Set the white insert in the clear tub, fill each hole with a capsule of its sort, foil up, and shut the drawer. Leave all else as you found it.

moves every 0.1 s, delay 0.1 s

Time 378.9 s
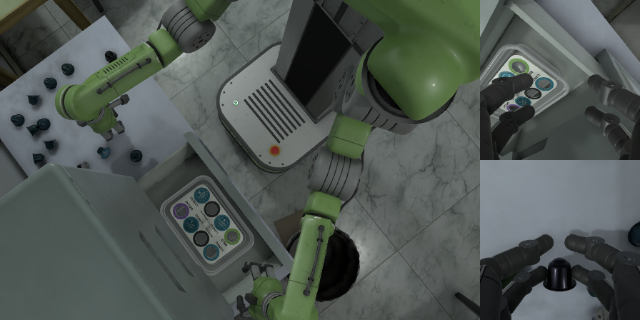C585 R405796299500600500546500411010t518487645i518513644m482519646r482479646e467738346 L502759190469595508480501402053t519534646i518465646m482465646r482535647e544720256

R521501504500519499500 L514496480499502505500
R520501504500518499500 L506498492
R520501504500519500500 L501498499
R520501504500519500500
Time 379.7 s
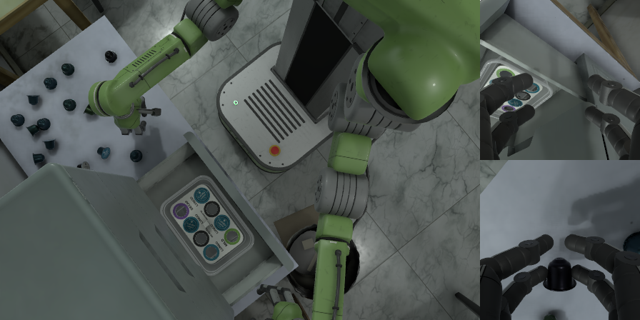C585 R422796301500600500494500400010t518487645i518513644m482519646r482479646e480739354 L509758180462592509476499403053t519534646i518465646m482465646r482535647e547718248

R519501504500517500500
R513501503499512500500
R507502502499507499500
R505507502500505499500
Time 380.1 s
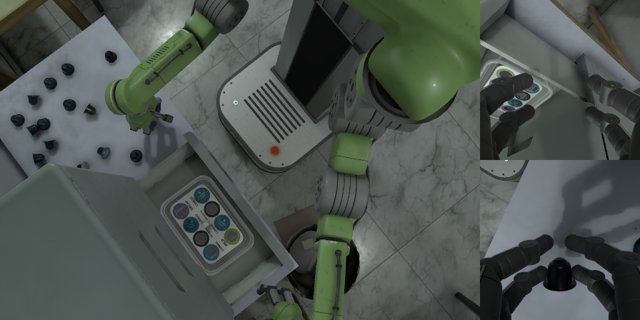C585 R431797302499600500468500405010t518487645i518513644m482519646r482479646e485739358 L509758180462592509476499403053t519534646i518465646m482465646r482535647e547718248

R504512501500503500500
R502512501
R500509501
R500506502500500500500t500497500i500503501m500497499r500504499
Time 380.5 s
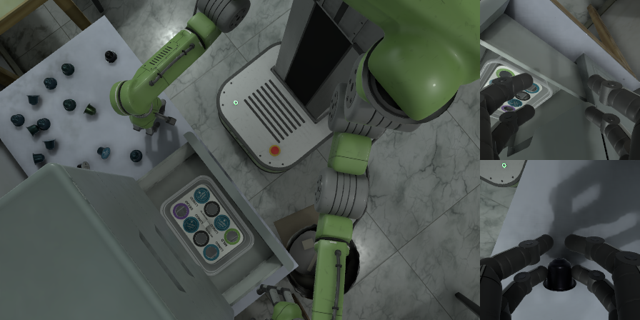C585 R433801303500600500462500408010t518487645i518513644m482519646r482479646e486740358 L509758180462592509476499403053t519534646i518465646m482465646r482535647e547718248

Rt500491501i500510502m500503500r500498500
R500501501t500488501i500513502m500508500r500494500
Rt500490501i500511501m500508500r500494500
hold
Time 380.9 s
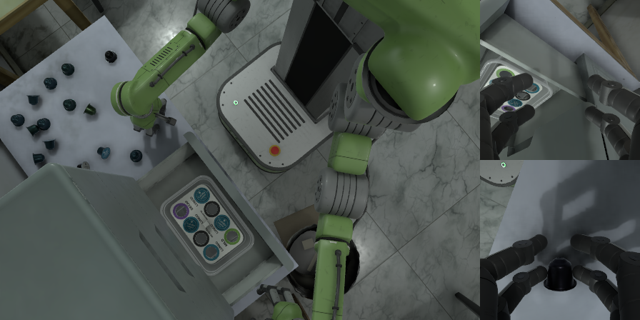C585 R433803303500600500462500408026t518478646i518521646m482522647r482477646e486741358 L509758180462592509476499403053t519534646i518465646m482465646r482535647e547718248

R501499501499500499500m500502500
R500496502497500493500
R498493502494500486500
R496492502492500483500
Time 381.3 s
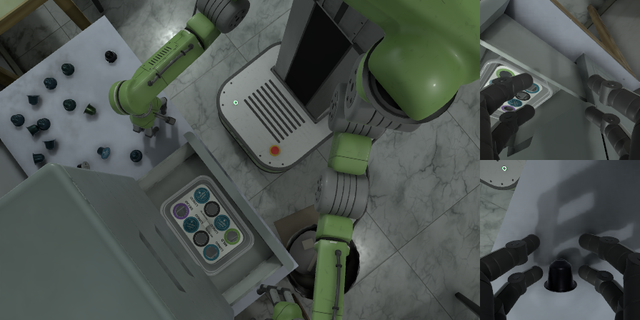C585 R433803303502600499462500408038t518473647i518527646m482527647r482473646e485740358 L509758180462592509476499403053t519534646i518465646m482465646r482535647e547718248

R496492502492500483500
R497493502493500483500
R497493503493500482500
R497493503492500483500
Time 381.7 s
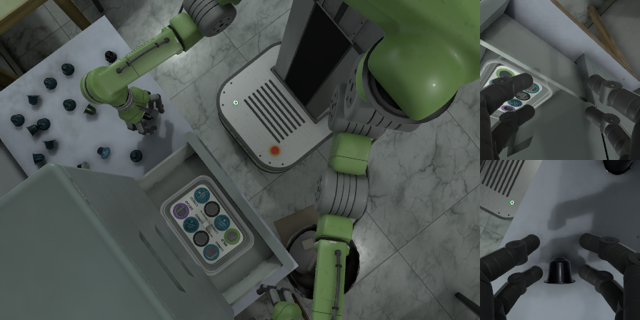C585 R432799303530595487462500408038t518473647i518527646m482527647r482473646e477737355 L509758180462592509476499403053t519534646i518465646m482465646r482535647e547718248

R497494503492500483500
R497494502493500483500
R496494502493500483500
R496495503493500483500
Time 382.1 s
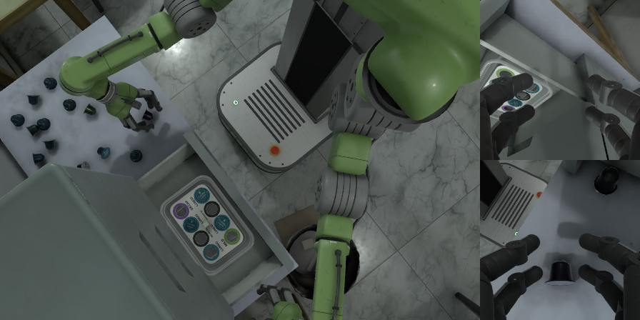C585 R431796303554581477462500408038t518473647i518527646m482527647r482473646e466732352 L509758180462592509476499403053t519534646i518465646m482465646r482535647e547718248

R497495503493500484500
R499496502495500490500
hold
hold
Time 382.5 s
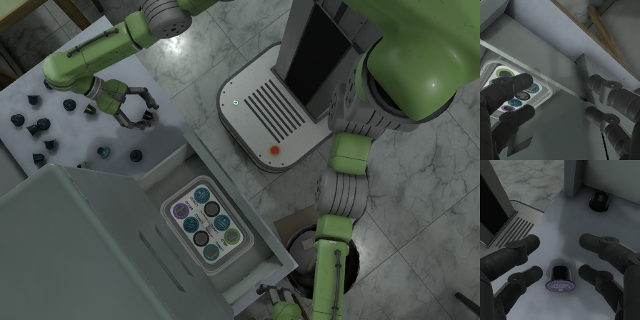C585 R430794304569566471462500408038t518473647i518527646m482527647r482473646e454728350 L509758180462592509476499403053t519534646i518465646m482465646r482535647e547718248

hold
hold
R500501501
hold
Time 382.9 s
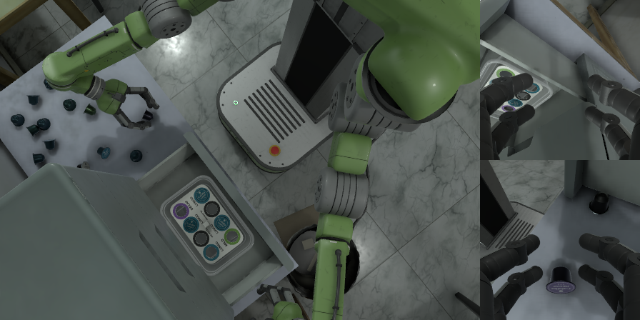C585 R430794304570565470462500408038t518473647i518527646m482527647r482473646e454728350 L509758180462592509476499403053t519534646i518465646m482465646r482535647e547718248

hold
hold
hold
R500502501
R500505502500501500500
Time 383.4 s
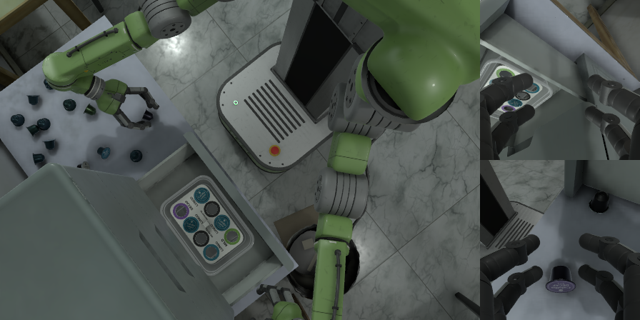C585 R430794304570565471462500408038t518473647i518527646m482527647r482473646e454728350 L509758180462592509476499403053t519534646i518465646m482465646r482535647e547718248

R500509502500502500500
R500512502500502500500
R500510501
R500506501t500503500i500498500m500497500r500502500
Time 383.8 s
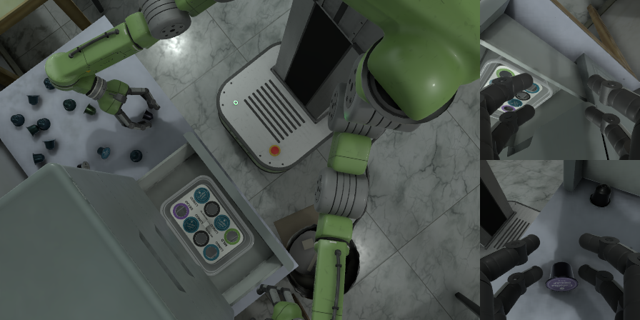C585 R430797304570565469460500408038t518473647i518527646m482527647r482473646e453730350 L509758180462592509476499403053t519534646i518465646m482465646r482535647e547718248

R501504501t500508500i500492500m500491500r500508500
R501502501t500512500i500489500m500488500r500511500
Rt500502500i500498500m500498500r500502500
Rt500503498i500495498m500494497r500506498
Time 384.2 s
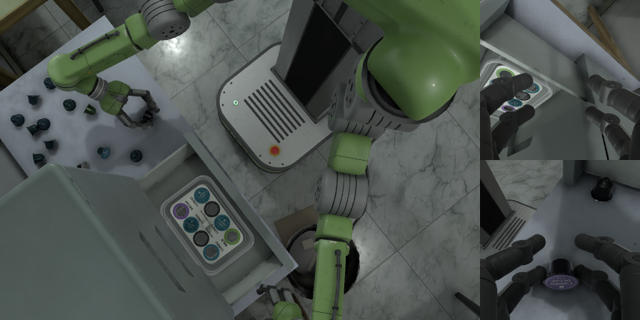C585 R430800304570565469459500409024t518481647i518520646m482520647r482479646e453731350 L509758180462592509476499403053t519534646i518465646m482465646r482535647e547718248

Rt500502498i500496498m500493497
Rt500504499i500494499m500492498r500507498
hold
R500498501i500498500
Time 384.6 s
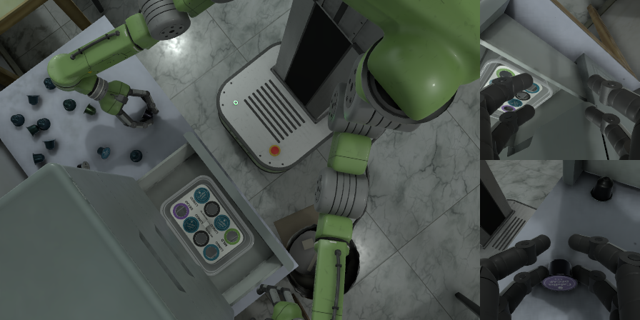C585 R430800304569565469459500409015t518484645i518515645m482519646r482480646e453731350 L509758180462592509476499403053t519534646i518465646m482465646r482535647e547718248

R500489501t500501500
R501479500500500501500
R501468497501498504500
R501459493501495508500
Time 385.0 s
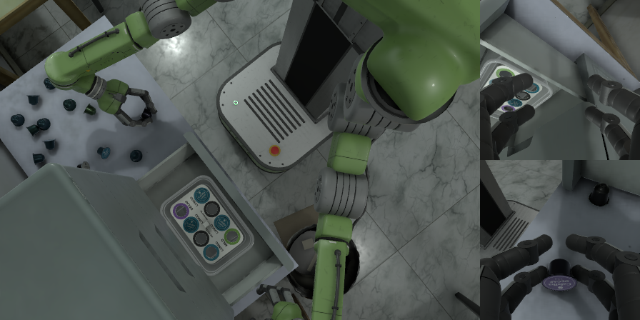C585 R430797304569565469459500409012t518486645i518514645m482519646r482480646e455729350 L509758180462592509476499403053t519534646i518465646m482465646r482535647e547718248

R501454488502493512500
R501453484503492515500
R503455481503491516500
R507462479502491515500
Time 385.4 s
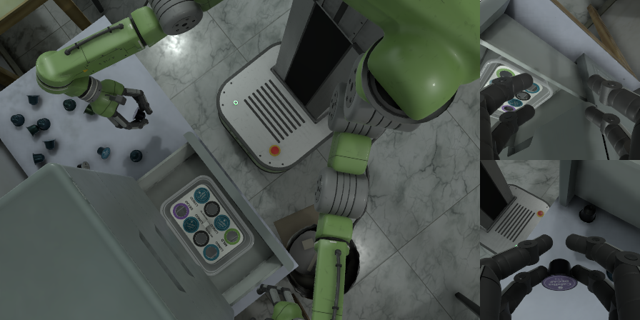C585 R430777299558578477468496405012t518486645i518514645m482519646r482480646e462720349 L509758180462592509476499403053t519534646i518465646m482465646r482535647e547718248

R516475472502491515500
R524488466503491515500
R530495462503491516500
R532498461502491516500
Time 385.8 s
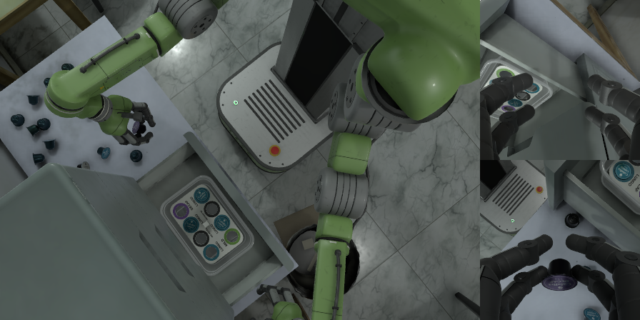C585 R434766289542590486481493402012t518486645i518514645m482519646r482480646e469717345 L509758180462592509476499403053t519534646i518465646m482465646r482535647e547718248

R532499460502491516500
R531499460502491516500
R531499461502491516500
R531499461501492516500
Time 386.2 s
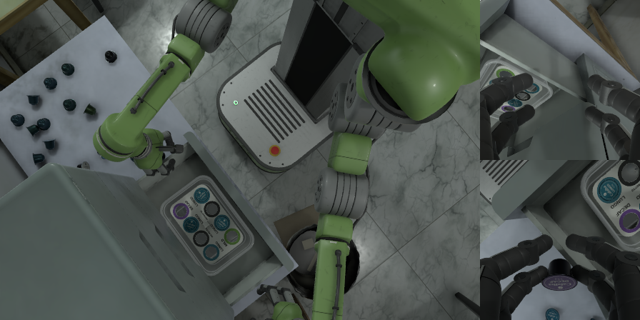C585 R449766269517598495499495400012t518486645i518514645m482519646r482480646e477720338 L509758180462592509476499403053t519534646i518465646m482465646r482535647e547718248

R529503462501492515500
R525508463501493512500
R515521465501496508500e507492474 Le500501499
R505531469500498504500e501494475
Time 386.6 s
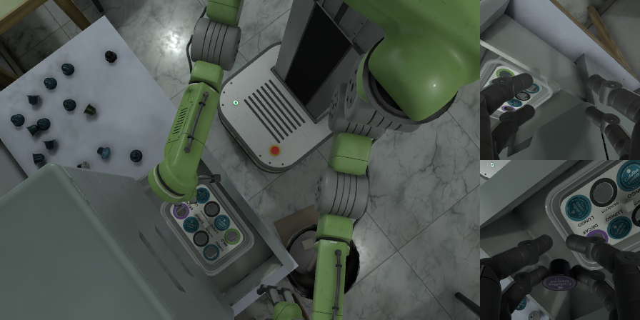C585 R462768252495600499511500401012t518486645i518514645m482519646r482480646e483721326 L509758180462592509476499403053t519534646i518465646m482465646r482535647e547718248

R500531476
R498525484
R498513492
hold
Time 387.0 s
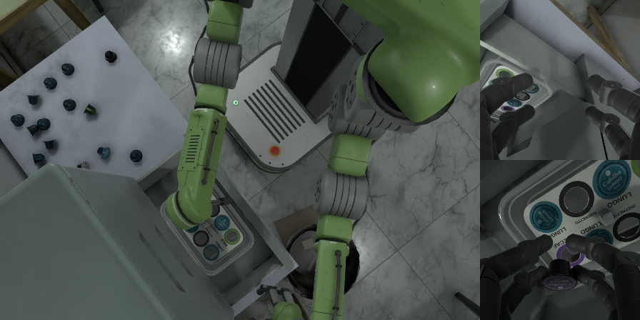C585 R463780240491600500513501401012t518486645i518514645m482519646r482480646e483719317 L509758180462592509476499403053t519534646i518465646m482465646r482535647e547719248

hold
hold
hold
hold
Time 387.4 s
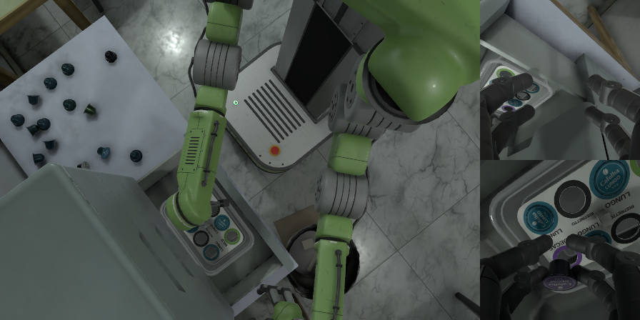C585 R463781240491600499513500401012t518486645i518514645m482519646r482480646e483720316 L509758180462592509476499403053t519534646i518465646m482465646r482535647e547719248

R498499502
hold
hold
hold
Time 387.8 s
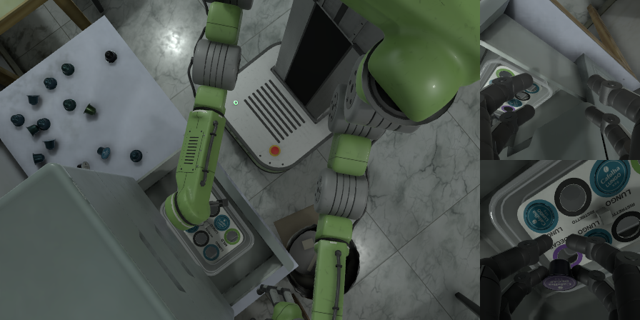C585 R462781240491600499513500401012t518486645i518514645m482519646r482480646e483720317 L509758180462592509476500403053t519534646i518465646m482465646r482535647e547719248

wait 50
R500500501
R497503499
R494507497
R492511495
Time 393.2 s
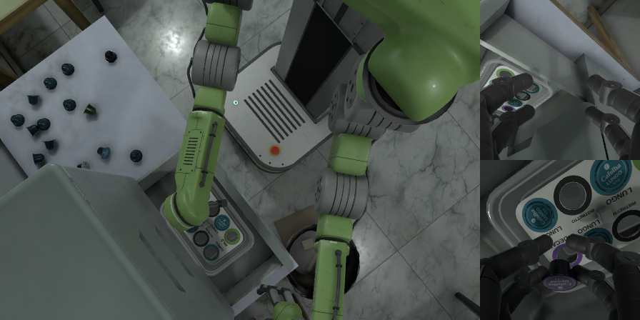C585 R462782239491600499513500401012t518486645i518514645m482519646r482480646e483720316 L509758180462592509476499403053t519534646i518465646m482465646r482535647e547719248

R491515495
R493515497
R497512499
R499508501
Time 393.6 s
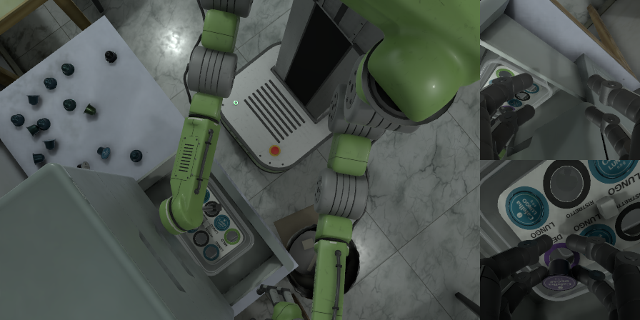C585 R458789237491600499513500401012t518486645i518514645m482519646r482480646e481720313 L509758180462592509476499403053t519534646i518465646m482465646r482535647e547719248

R501505502m500494498
R501502501t500496501i500504501m500497499r500503500
Rt500490501i500510501m500505500r500497500
Rt500487501i500514501m500509500r500493500
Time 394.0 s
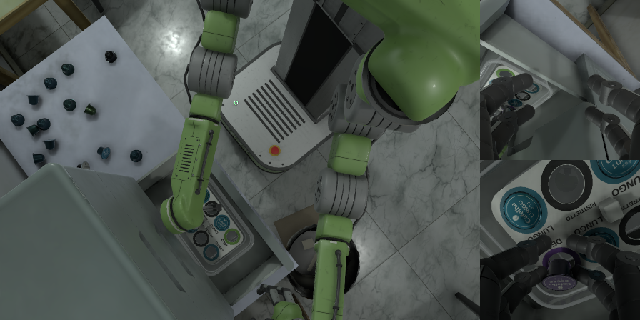C585 R458791237491600499513500401013t518485645i518514645m482519646r482479646e481721313 L509758180462592509476499403053t519534646i518465646m482465646r482535647e547719248

Rt500490501i500511501m500509500r500492500
hold
R500499502
Rr500499500
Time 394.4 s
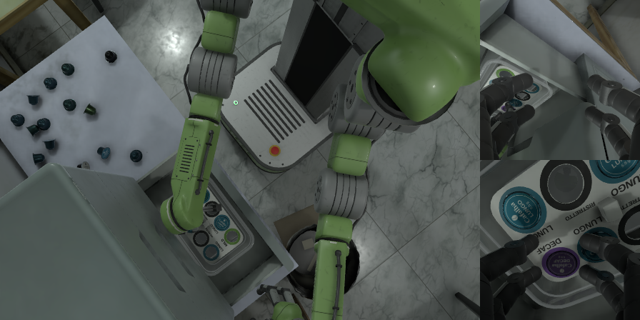C585 R458791237491600499513500401040t518472647i518528646m482528646r482472646e481721313 L509758180462592509476499403053t519534646i518465646m482465646r482535647e547719248

Ri500501500
R502493502
R504486504t500497500i500503500m500502500r500498500
R509476509t500492500i500508500m500508500r500492500
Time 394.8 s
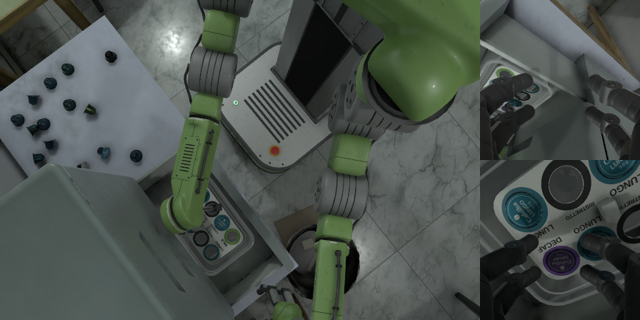C585 R458790237491600499513500401041t518472647i518528647m482529646r482471646e481720313 L509758180462592509476499403053t519534646i518465646m482465646r482535647e547719248

R513467514t500487500i500513500m500513500r500487500
R515460519t500484500i500517500m500517500r500483500
R513458521500499500500t500484500i500517500m500516500r500484500
R506465522500495500500i500511500r500489500
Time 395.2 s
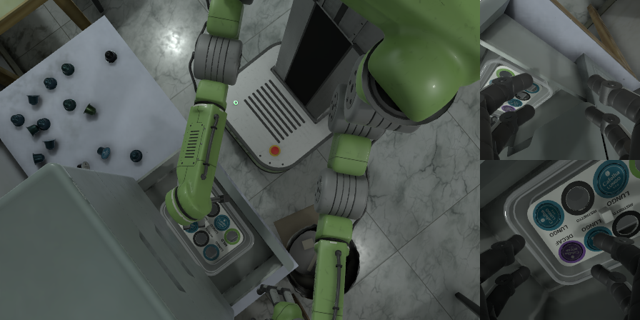C585 R464774243491600498513499401072t518455647i518544647m482544647r482456647e484719319 L509758180462592509476500403053t519534646i518465646m482465646r482535647e547719248

R499476523501491500500
R492488522501487500500
R486496522500483500500
R485499522500481500500
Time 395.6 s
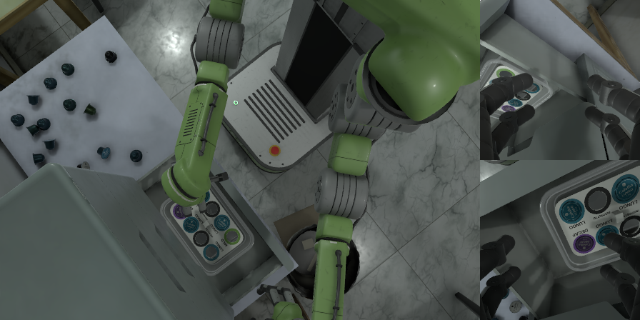C585 R463766251491600496526499403087t518448647i518551647m482551647r482449647e485718328 L509758180462592509476500403053t519534646i518465646m482465646r482535647e547719248

R485499522499481501500 L500499502500500500500
R485500522499482501500
R485500522500482501500
R485499521500482501500
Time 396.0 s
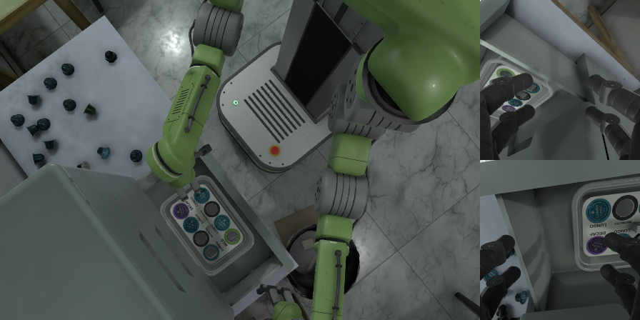C585 R456766260492599492552498415088t518448647i518551647m482551647r482448647e484722337 L509758180462592509476500403053t519534646i518465646m482465646r482535647e547719248

R485499521499481500500
R485500521499481500500
R485500522499482501500
R485500522499482501500
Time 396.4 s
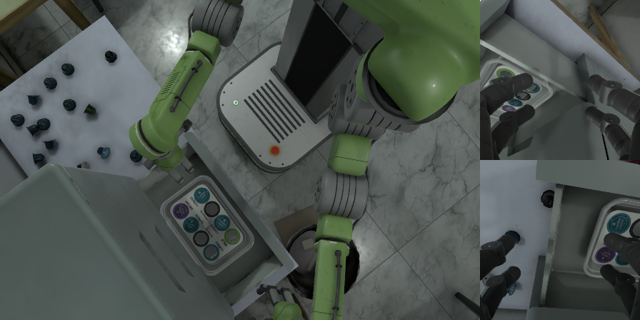C585 R449766270494599488577497436088t518448647i518551647m482551647r482448647e483725344 L509758180462592509476500403053t519534646i518465646m482465646r482535647e547719248

R486500522499481501500
R485500521500481501500
R485500521500482501500
R485499521499482501500
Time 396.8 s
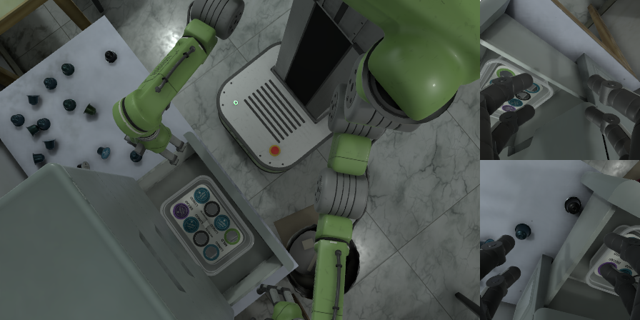C585 R443766278497599486590497457088t518448647i518551647m482551647r482448647e483728349 L509758180462592509476500403053t519534646i518465646m482465646r482535647e547719248

R486500521499481501500
R489505517499481501500
R493510510499482500500
R498515502499482500500
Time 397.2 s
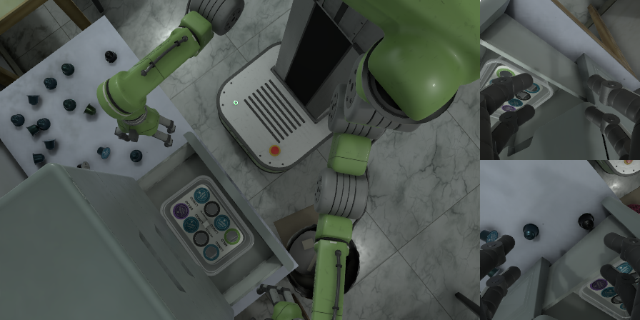C585 R436767286501599484599497488088t518448647i518551647m482551647r482448647e483730353 L509758180462592509476500403053t519534646i518465646m482465646r482535647e547719248

R502520497499482501500
R504523495499481501500
R504523494499481501500
R504522495499482501500
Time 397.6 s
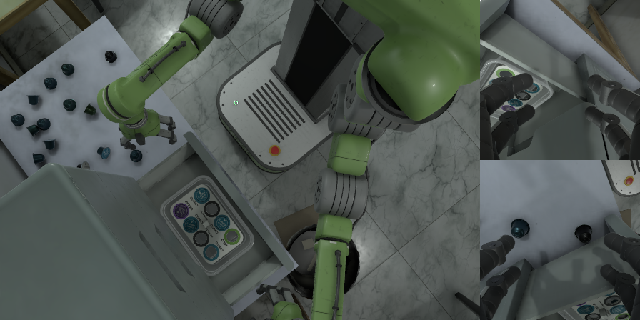C585 R437775285504598483599498514088t518448647i518551647m482551647r482448647e482734353 L509758180462592509476500403053t519534646i518465646m482465646r482535647e547719248

R504522495499482501500
R504522495499482501500
R504521495499482501500
R504517496498486501500
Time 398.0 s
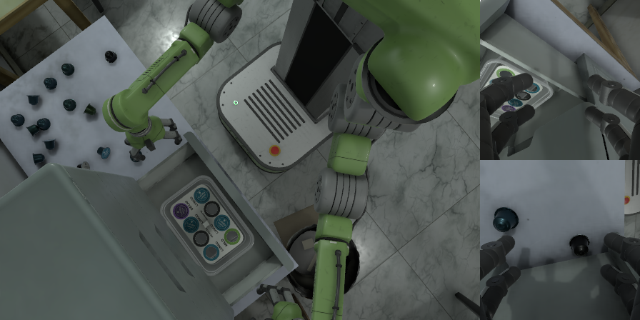C585 R439785282508598484591499541088t518448647i518551647m482551647r482448647e481738351 L509758180462592509476500403053t519534646i518465646m482465646r482535647e547719248

R502511498499491500500
R501504500499496500500
hold
hold
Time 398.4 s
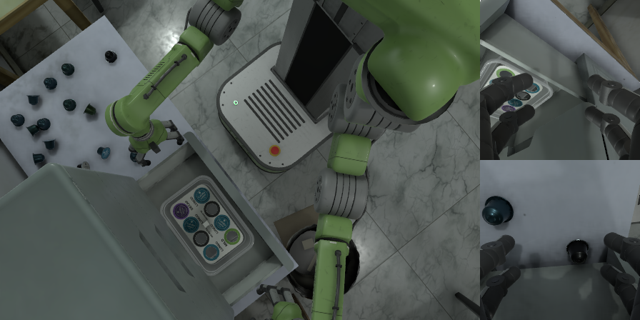C585 R440791280510598484584500554088t518448647i518551647m482551647r482448647e481739350 L509758180462592509476500403053t519534646i518465646m482465646r482535647e547719248

hold
R500500501
R500501500
R502508498
R504516495
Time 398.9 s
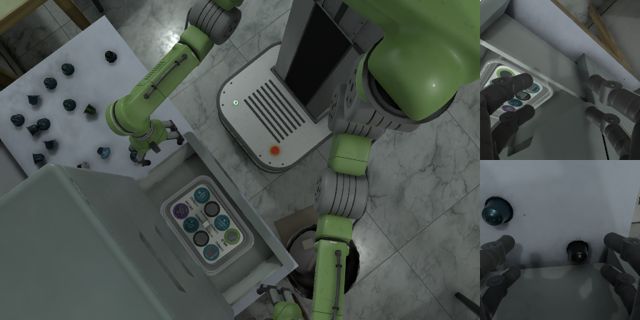C585 R440791280510598484584500554088t518448647i518551647m482551647r482448647e481739351 L509758180462592509476500403053t519534646i518465646m482465646r482535647e547719248

R505522493
R505523492
R504517495
R502511498t500504500i500498500m500497500r500503500
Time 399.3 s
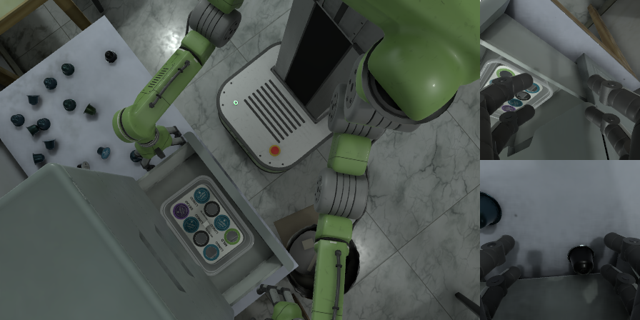C585 R442800277510598484584500554088t518448647i518551647m482551647r482448647e481741349 L509758180462592509476500403053t519534646i518465646m482465646r482535647e547719248

R501506500t500510500i500492500m500492500r500508500
R501503501t500512500i500488500m500488500r500512500
Ri500488500m500488500r500512500
Rt500505500i500488500m500488500r500512500
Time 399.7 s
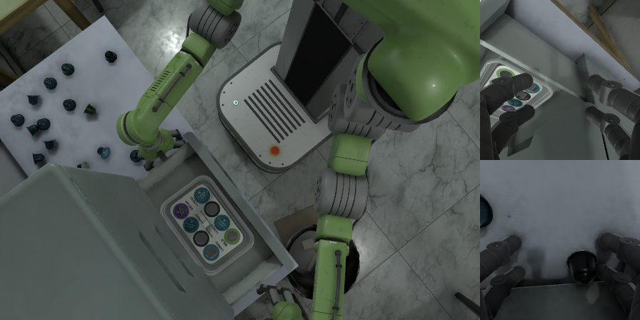C585 R442803276510598484584500554076t518455647i518547647m482546647r482453647e481742349 L509758180462592509476500403053t519534646i518465646m482465646r482535647e547719248

Rt500504500i500488500m500488500r500512500
Rt500508500i500488500m500488500r500512500
Rt500512500i500488500m500488500r500512500
Rt500512500i500488500m500488500r500512500
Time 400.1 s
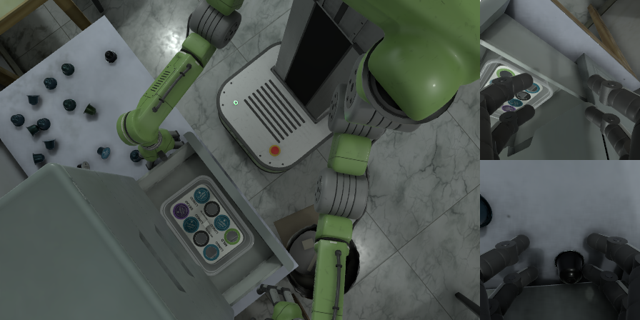C585 R442803276510598484584500554053t518464647i518533647m482530647r482470647e481742349 L509758180462592509476500403053t519534646i518465646m482465646r482535647e547719248

Rt500513500i500488500m500488500r500512500
Rt500513500i500488500m500495500r500506500
Rt500506500i500495500m500500499r500501500
Rt500503500i500498500m500497499r500503499
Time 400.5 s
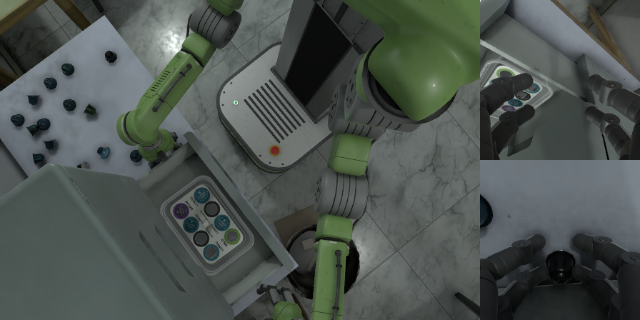C585 R442803276510598484584500554022t518481647i518519647m482520647r482480648e481742349 L509758180462592509476500403053t519534646i518465646m482465646r482535647e547719248

Rt500502498i500496498m500491497r500509497
Rt500504498i500495498m500490497r500510497
hold
hold
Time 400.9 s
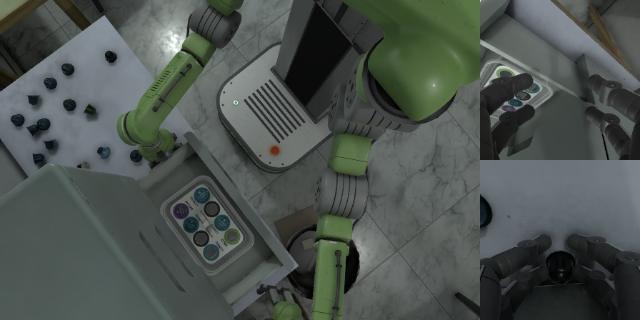C585 R442803276510598484584500554012t518486645i518514645m482519647r482481647e481742349 L509758180462592509476500403053t519534646i518465646m482465646r482535647e547719248

hold
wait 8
R499500502
R497499506
R494498509
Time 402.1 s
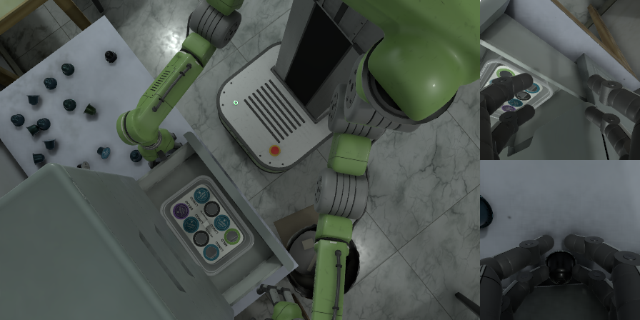C585 R442803277510598484584500554009t518487645i518512645m482519647r482481647e481742349 L509758180462592509476500403053t519534646i518465646m482465646r482535647e547719248

R493499511
R494500510t500499500
R496500507t500497500i500503500m500494498r500506498
Rt500492501i500508501m500501499r500499499
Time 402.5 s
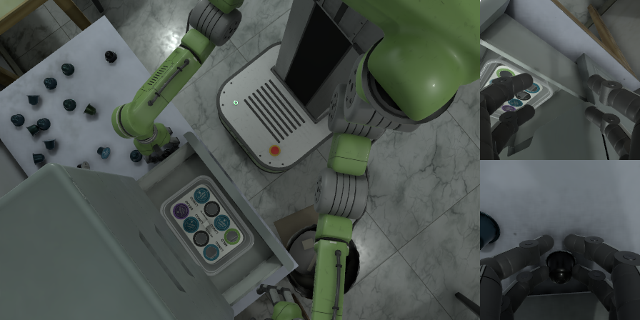C585 R440803280510598484584500554009t518487645i518512645m482519647r482481647e481742351 L509758180462592509476500403053t519534646i518465646m482465646r482535647e547719248

Rt500490502i500512502m500505500r500495500
Rt500492501m500505500r500494499
hold
Rr500498500
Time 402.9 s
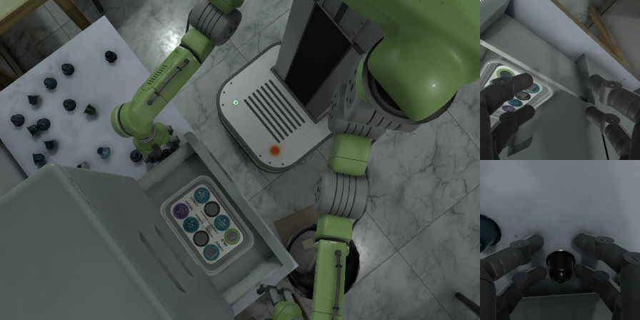C585 R439803281510598484584500554031t518476647i518523646m482524646r482476646e481742351 L509758180462592509476500403053t519534646i518465646m482465646r482535647e547719248

hold
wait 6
R503499497501502501500
R505499494502505501500t500502500i500497500m500497500r500503500
R505498492502507501500t500504500i500495500m500495500r500505500
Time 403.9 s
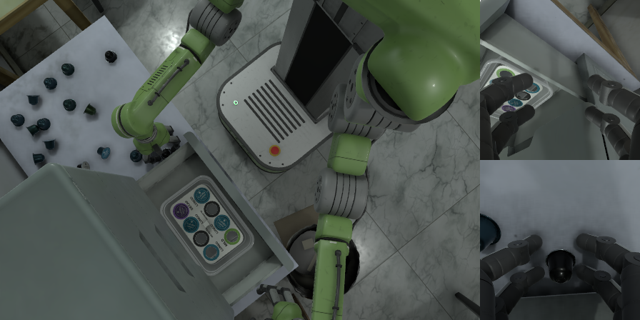C585 R439803281510598484584500554032t518476646i518524647m482525647r482475647e481742351 L509758180462592509476500403053t519534646i518465646m482465646r482535647e547719248

R505498493502506501500t500504500i500495500r500505500
R504499496501504501500t500504500i500495500m500495500r500505500
R502500499t500504500i500495500m500495500r500505500
R500500501500500500500t500504500i500495500m500495500r500505500
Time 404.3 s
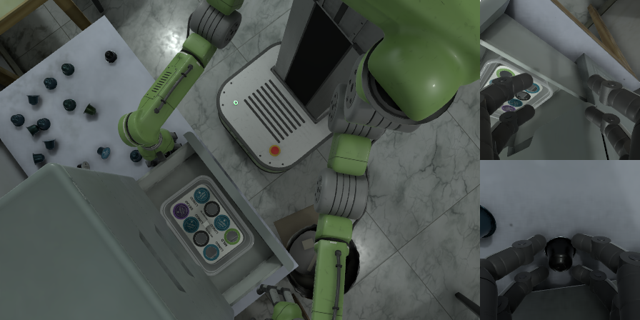C585 R442803277507599487589500546023t518480646i518519647m482520647r482480647e481741349 L509758180462592509476500403053t519534646i518465646m482465646r482535647e547719248

Rt500504500i500495500m500495500r500505500
Rt500504500i500495500m500495500r500505500
Rt500504500i500495500m500495500r500505500
Rt500504500i500495500m500495500r500505500
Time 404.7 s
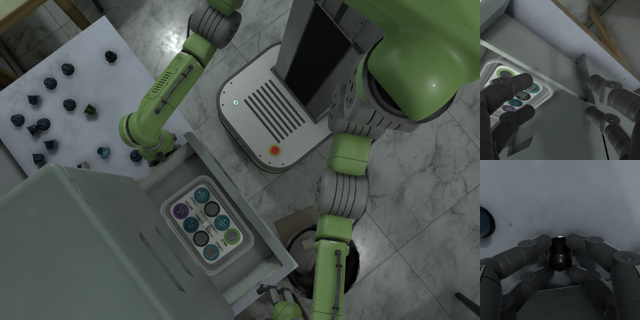C585 R442803277507599487589500546012t518485646i518513647m482514647r482486647e481741349 L509758180462592509476500403053t519534646i518465646m482465646r482535647e547719248

Rt500504500i500495500m500495500r500505500
Rt500504500i500495500m500495500r500505500
Rt500504501i500500499m500495500r500506500
Rt500505500i500500499
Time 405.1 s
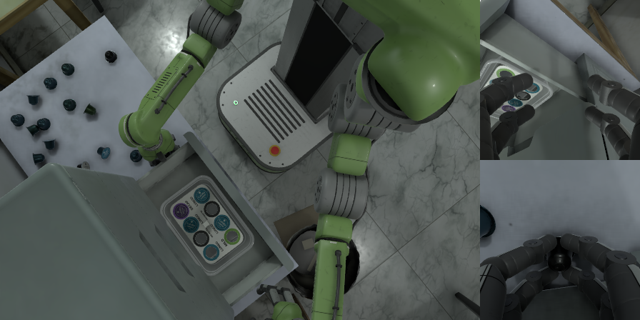C585 R442803277507599487589500546003t518490646i518508647m482509647r482491647e481741349 L509758180462592509476500403053t519534646i518465646m482465646r482535647e547719248

R500499502t500501500i500497499m500497499r500503499
R498494504t500504498i500490497m500491496r500509496
R495487507t500505498i500489497m500490496r500510496
R493479511500501498500t500505498r500509496
